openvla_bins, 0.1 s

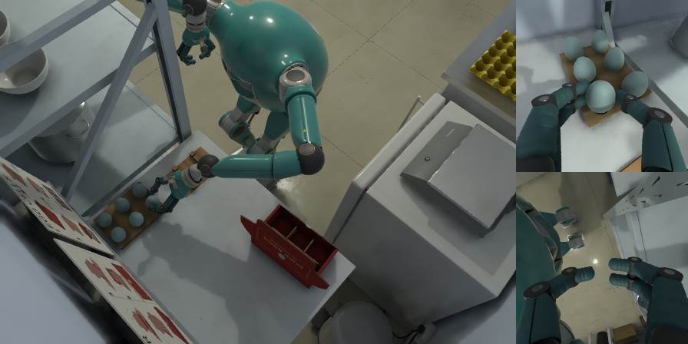R -209 -381 1503, -10 49 86, -88 37 -31, 18, tips 0 -18 130, 12 16 130, -12 17 130. L -335 92 1418, -80 46 37, -30 -86 42, 35, tips 0 25 145, 12 -25 147, -12 -28 147. Base. Camera 1376, 4 -45 -89

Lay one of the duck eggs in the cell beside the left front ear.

128 128 128 128 128 128 36 128 128 128 128 128 128 128 128 128 135 121 115 134 125 123 40 128 128 128 128 128 128 128 128 128 128 128 128
